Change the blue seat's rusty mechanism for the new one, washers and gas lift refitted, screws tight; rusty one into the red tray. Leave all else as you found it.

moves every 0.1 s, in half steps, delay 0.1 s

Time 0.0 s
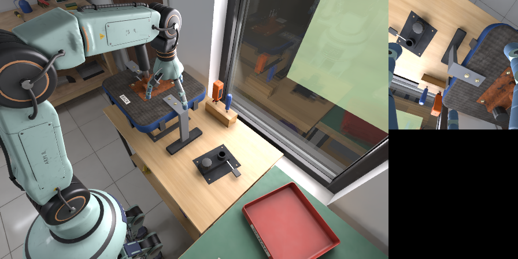C552 R477623386500600501437500578142t500418647i571541647m429541647e422550319

hold
R500492500
R501476502e500478500
R502458501e500456500
R505450503502500499500e500442500
R505462503500500500500e500446500
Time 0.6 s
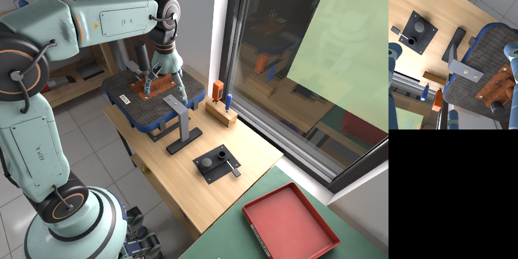C552 R477616386501600501437500578142t500418647i571541647m429541647e421546319

R500470500e501452502
R495490497498500501500e501472502
hold
R497504497
hold
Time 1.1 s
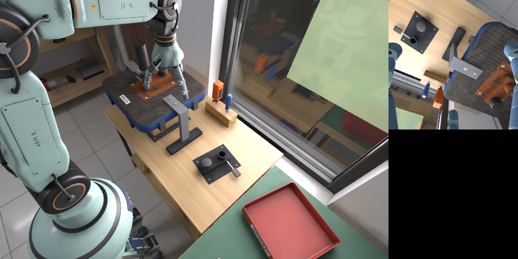C552 R477612386500600500437500578142t500418647i571541647m429541647e422536320

hold
R484486509500518500500t500502500i498499500m502499500
R461474515500540500500t500512500i490494500m510494500
R442466516500554500500i490494500m510494500
R435460518500562500500t500510499i491495499m509495499
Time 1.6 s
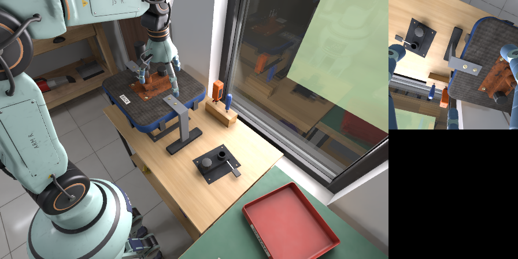C552 R471608388501600500454500589132t500426647i564537647m436537647e420536318

R433458521501562502500t500507499i491495499m509495499
R436462522501562502500t500506500i490495500m510495500
R449470517499552502500t500505500i496497500m504497500
R462476513501538502500t500506500i496498500m504498500
R481486505501520502500t500499500i496497500m504497500
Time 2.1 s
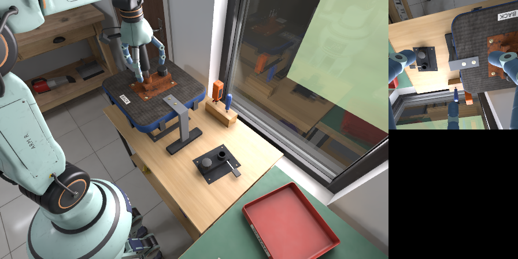C552 R455598393500600500506500600107t500437646i552530647m448530647e416535316

R494496502t500507501i483490499m517490499
Rt500503500i499500500m501500500
R500500500500500500500t500509500i494497500m506497500
R500500500t500500499i508505500m492505500
Rt500499500
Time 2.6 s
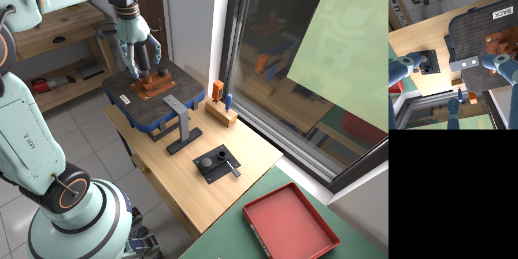C552 R453597393500600500511500599089t500445647i544526647m456526647e415535315

Rt500497500i506503500m494503500
B501501500
B503505501
B506510501
B509516502
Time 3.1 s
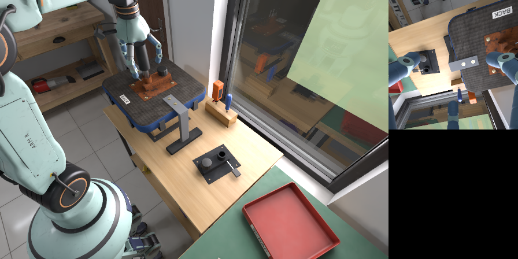C552 R453597394500600500511500599100t500442647i550529647m450529647e415535316

B512522502
B514526503
B517530503
B519532504
B520535504
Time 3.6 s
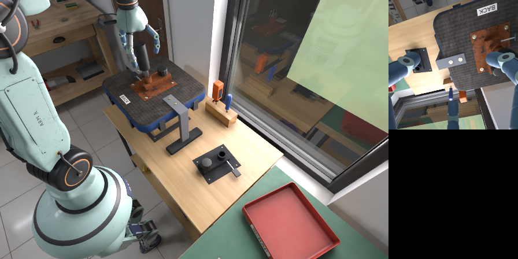C552 R449597410500600500510500599100t500442647i550529647m450529647e413535330

B520536504
B520536504
B519535504
B518533504
B517530504
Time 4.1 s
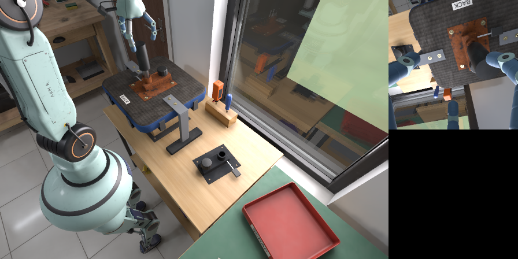C552 R444597433500600500508500600100t500442647i550529647m450529647e409535352

B515526503
B513521502
B510517502
B507512502
B503506501
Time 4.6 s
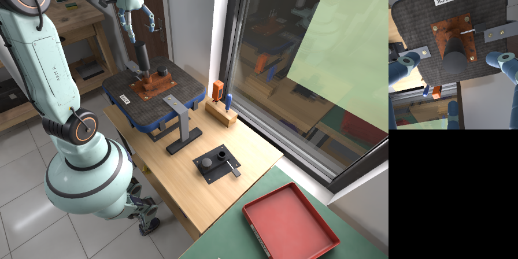C552 R441597447500600500507500600100t500442647i550529647m450529647e406535367

hold
hold
R503504495
R505510496
R504508499
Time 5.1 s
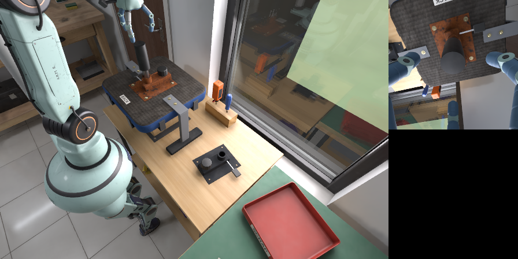C552 R441597447500600500507500600100t500442647i550529647m450529647e406535368

hold
hold
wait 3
R501500502
hold
hold
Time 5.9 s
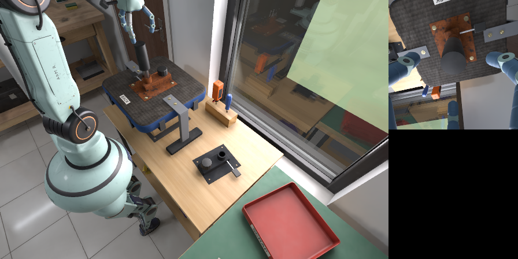C552 R441598447500600500507500600100t500442647i550529647m450529647e406535369

hold
R499524498t500514500i490494500m510494500
R499548496
R499558498i490494500m510494500
R500556500t500505500i494497500m506497500
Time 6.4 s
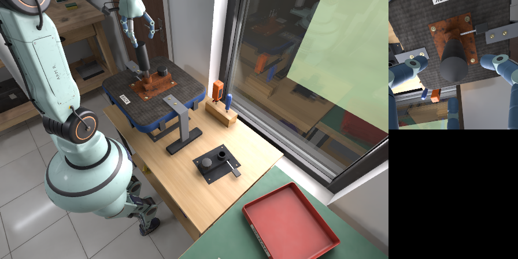C552 R441605447500600500507500600079t500454647i542524647m458524647e406535369

R500558500t500507499i490495499m510495499
R500556500t500504500i496498500m504498500
R498550501t500503499i496498499m504498499
R498542499t500513497i485491496m515491496
R499522498t500501500i498499500m502499500
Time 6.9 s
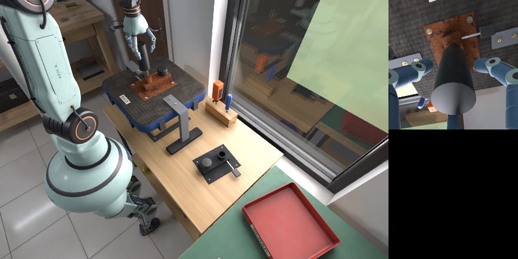C552 R441620447500600500507500600062t500461646i534520646m466520646e407535371

Ri503501501m497502501
R500500500t500493502i507504502m493504502
Rt500503501i497499501m503498501
Rt500504500i496498500m504498500
Rt500505500m504497500
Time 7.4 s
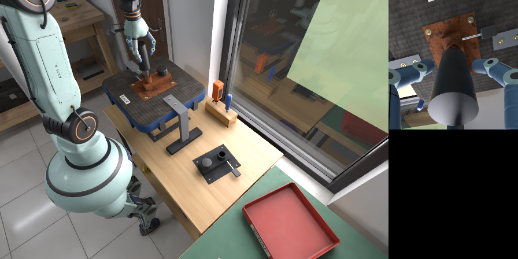C552 R441622447500600500507500600056t500464647i531518647m469518647e407535371

Rt500505500i496497500m504497500
Rt500505500i496497500m504498500
Rt500505500i496498500m504498500
Rt500504499i494497498m506497498
Rt500514495i482489492m519489492
Rt500524489i470483483m530483483
Rt500527487i467481480m533481480
Rt500526488
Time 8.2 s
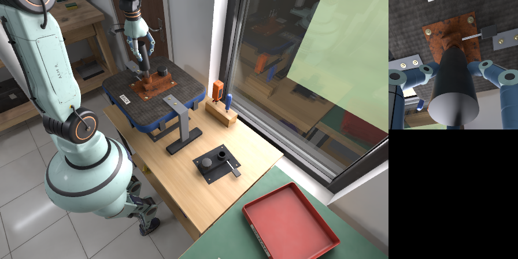C552 R441622447500600500507500600043t500471646i526515646m474515646e407535371

Ri468481481
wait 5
R500498500
hold
hold
R500472500
R501446498
R507436488500502500500
R513440471500504500500
R526466445500506500500
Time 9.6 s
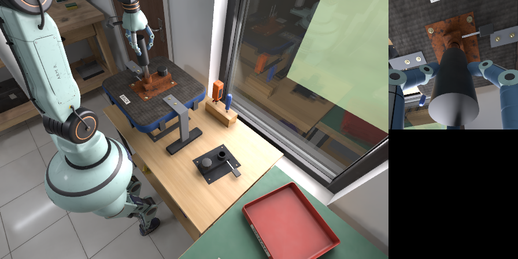C552 R441613446500600500508500600043t500471646i526515646m474515646e406535369

R537494419500508500500
R542510407500510500500
R544514405500510500500
R544516405498510499500
R544516405498510499500
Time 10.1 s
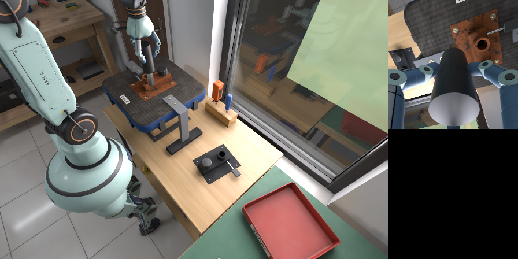C552 R451612426499600501515499599043t500471646i526515646m474515646e400534357

R542520405498510499500
R542524405498510499500
R540530408500510500500
R540538408500510500500
R534548414498510499500
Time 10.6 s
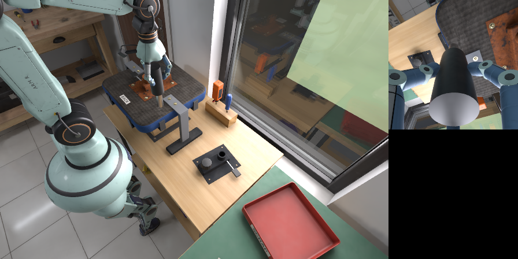C552 R462619400499600501525499597043t500471646i526515646m474515646e392534355

R529560417498510499500
R522568423498510499500
R517574429498510499500
R515578429498510499500
R515578429498510499500
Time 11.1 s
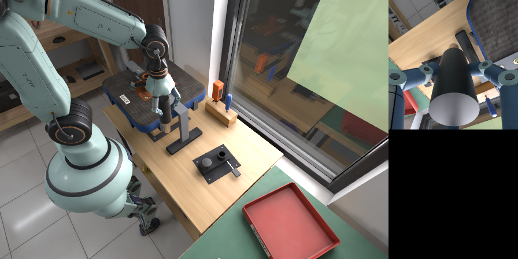C552 R469637378499600501534499594043t500471646i526515646m474515646e395534359

R516576431498510499500
R516576431499510498500
R515578429500510500500
R515578429498510501500
R516578431498510499500
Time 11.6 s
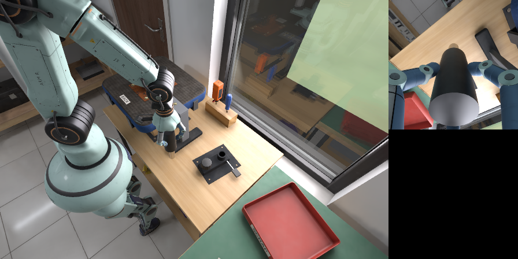C552 R474658359500600501542499591043t500471646i526515646m474515646e413535361

R515578434498510499500
R511582443498508499500
R509584458
R504574478500502500500
R500552494
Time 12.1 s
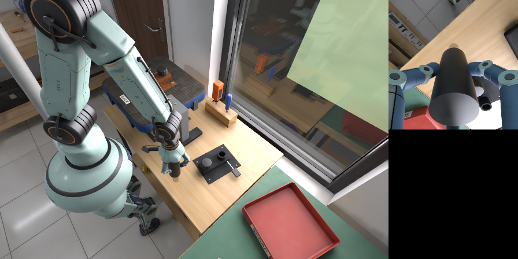C552 R477681343500600500549500587043t500471646i526515646m474515646e437543355

R498526501
hold
hold
R500496500
hold
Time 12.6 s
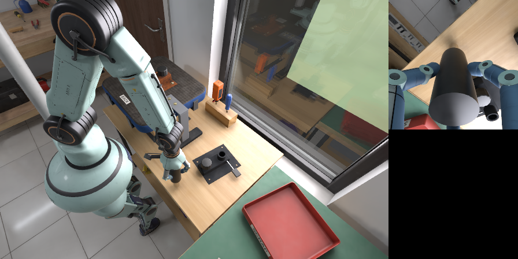C552 R478689342500600501549500587043t500471646i526515646m474515646e445547353

hold
hold
R501498502
hold
R500496500
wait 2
R500498500
R500504500
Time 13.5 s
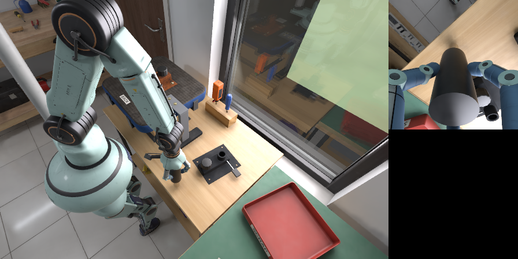C552 R478689343500600501549500587043t500471646i526515646m474515646e445547353

R500506500
R500508500
R500508500
R500496500
hold
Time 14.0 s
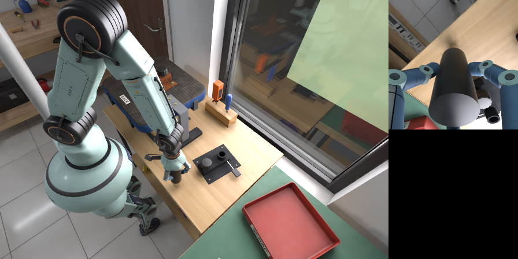C552 R478691343500600501549500587043t500471646i526515646m474515646e447548353

hold
hold
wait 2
R498500501t500522490i473483485m528484485
Rt500509497i488492496m512493496
Rt500499500i501500500m499500500
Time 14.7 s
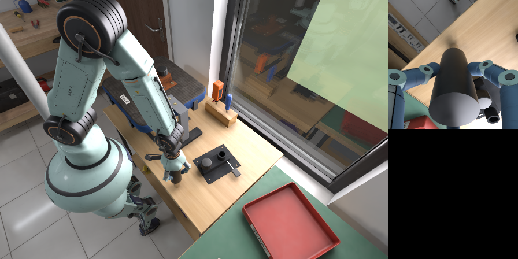C552 R478691343500600501549500587043t500471646i526515646m474515646e447548353

Rt500497500i502501500m498501500
R500500500t500496500i503502500m496502500
Rt500488500i510506500m490506500
Ri511506500m490506500
Ri507504500m493504500
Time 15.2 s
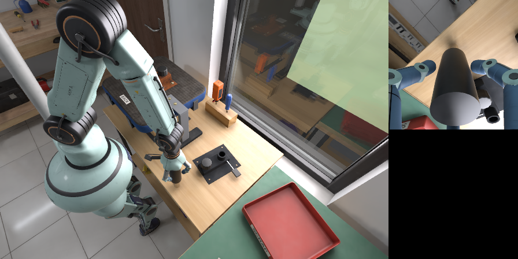C552 R478691343500600501549500587060t500462646i533519647m467519646e447548353

Ri502501500
hold
R500498500t500497500i502501500m498501500
R500476500
R501448502
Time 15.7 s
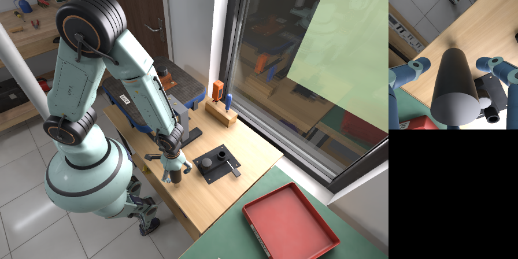C552 R478690343500600501549500587072t500456646i538522646m462522646e447548353

R506422507500502500500
R512410513
R527424536498504501500
R541452563498506501500
R549472584500508500500
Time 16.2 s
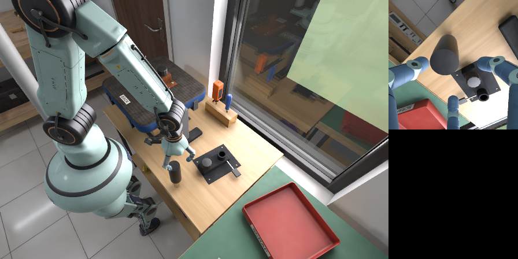C552 R482670348500600500551500586075t500455646i539523646m461522646e430540357

R549482592502508499500
R545488593502508501500
R546490595502508501500
R547490595502506499500
R547490595502506499500
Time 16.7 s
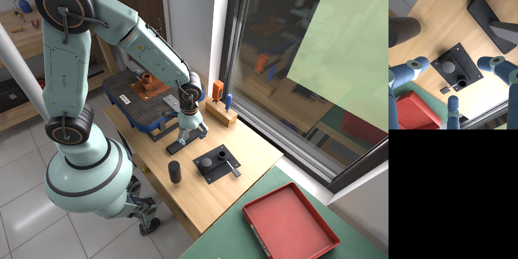C552 R494666373500600499557501582075t500455646i539523646m461522646e433541365

R546490595502508499500
R546490595502508499500
R547490595502508499500
R547490595502508499500
R548490597500508500500
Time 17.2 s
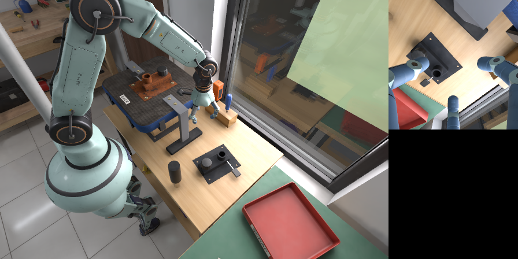C552 R507662399500600500563501577075t500455646i539523646m461522646e441547375

R545490593499506498500
R546490595501506498500
R545490593502508499500
R544490591502508499500
R545488593502508499500
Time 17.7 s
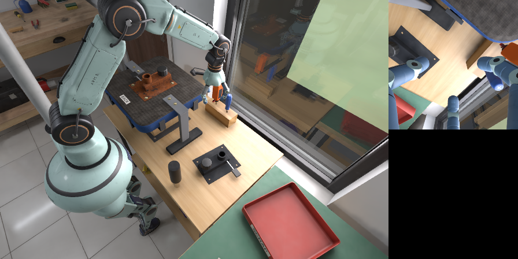C552 R520659425500600499569501573075t500455646i539523646m461522646e451557387

R543490594502508499500
R540496597501508498500
R530504598501506498500
R517512597500506500500
R509516583500506500500
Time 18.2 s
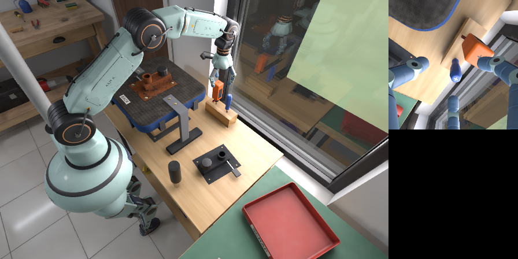C552 R530658450500600499573501568075t500455646i539523646m461522646e460574401

R503514563501504498500
R502508537
R501504512502502499500
R500500500
hold
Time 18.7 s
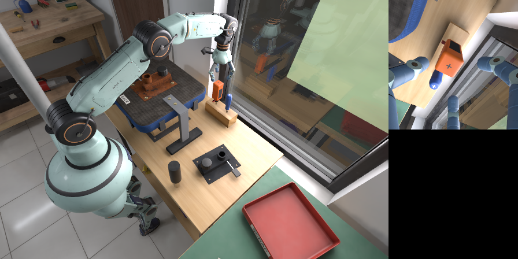C552 R530661462500600499576500565075t500455646i539523646m461522646e463587409

R500500500t500503500i497498500m503498500
R501520498t500505500i496497500m504498500
R504546493m504498500
R504560491t500504500i494496499m506497499
R502564493t500501500i499499500m501499500
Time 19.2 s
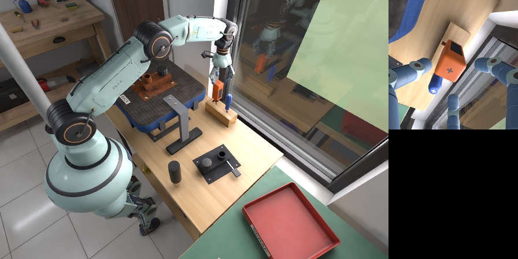C552 R531667461500600499576500565066t500459646i536520646m465521646e463587409

R499562496t500507499i491495498m508495498
R500562500t500500501i501501501m499501501
R500562500t500499501m498501501
R500564500
R500556500t500499500
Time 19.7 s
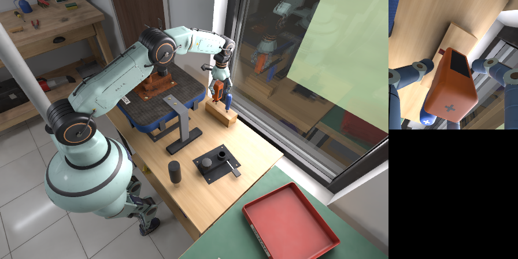C552 R531684460500600499576500565061t500461647i533519647m467519647e466593410

R500550500
R500530500
hold
hold
Rt500504500i496498500m503498500
Rt500505500i495497500m505497500
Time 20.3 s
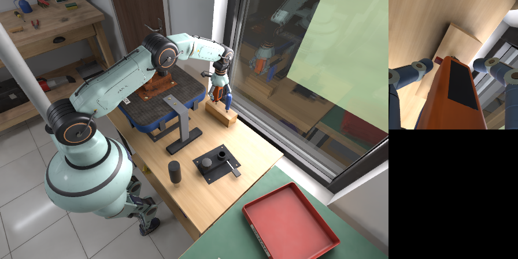C552 R531693460500600500576500565063t500460647i534520647m466520647e467598412

Rt500506500
Rt500506500i495497500m505497500
Rt500506500i495497500m505497500
Rt500506500i495497500m505497500
Rt500501500i500500499m505497500
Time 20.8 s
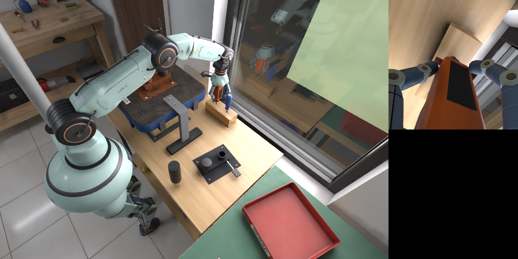C552 R531692460500600500576500565048t500469647i528516647m472516647e467598412

R500502500t500509497i488493495m511494496
Rt500519492i475486488m523487489
Rt500528487i465480480m532482480
Rm532482480
Rt500525488
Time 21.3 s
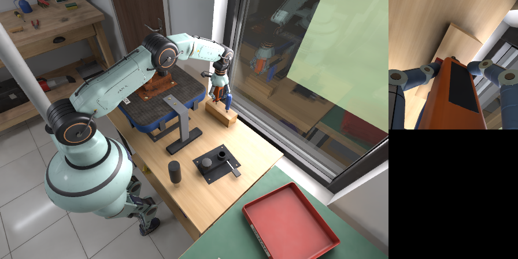C552 R531693460500600500576500565042t500472646i526515646m475514646e467598412

Rm532483481
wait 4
R499498498
hold
hold
R499468498
R499438498
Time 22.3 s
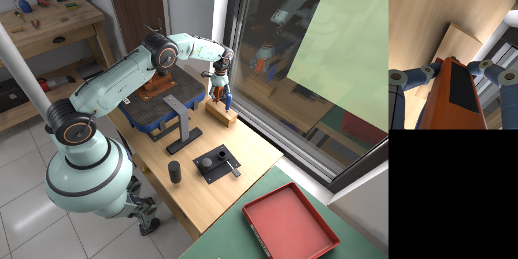C552 R531692460500600500576500565042t500473646i526515646m475514646e467598411

R500420500
R500418500
R500418500
R500430500
R500458500
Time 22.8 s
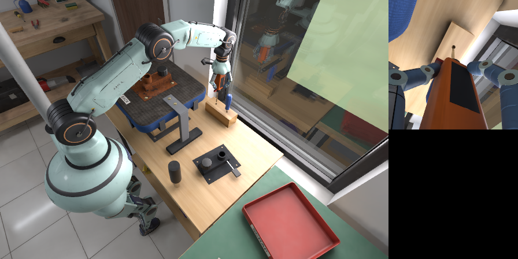C552 R531672460500600500576500565042t500473646i526515646m475514646e464589409

R500486500i466482480m533484480
hold
hold
R499480473
R495462445
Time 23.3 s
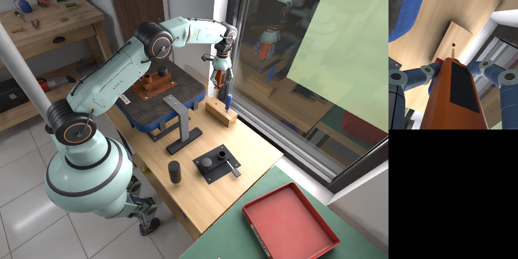C552 R531668460500600500576500566042t500473646i526515646m475514646e464588409

R487450423
R473452412
R456464411
R437482416498502501500
R425494419
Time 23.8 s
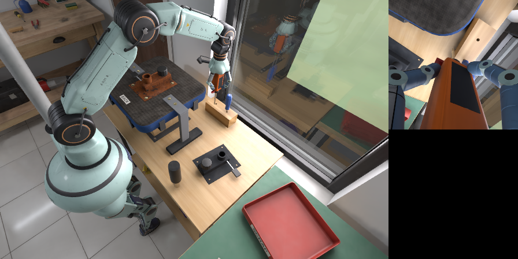C552 R524658438501600500576499565042t500473646i526515646m475514646e456567396

R423498424
R421506433499500502500
R422512445
R439512461
R458506470
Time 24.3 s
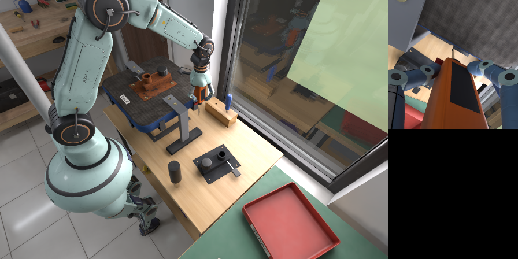C552 R503660420501600500576500565042t500473646i526515646m475514646e442550385

R471502477
R476500480
R476498482498502501500
R478498481i465483480m533484480
R486498487
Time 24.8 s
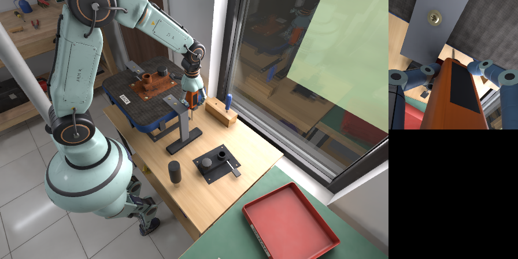C552 R495661415501600499577500564042t500473646i526515646m475515646e436546381

hold
hold
hold
R515496515
R530490527
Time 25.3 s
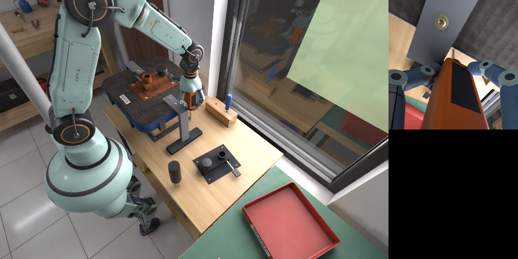C552 R494661414500600499577501564042t500473646i526516646m475515646e435545380

R533462530
R525428524
R515406515
R508400512t500523489m534485479
R499400517
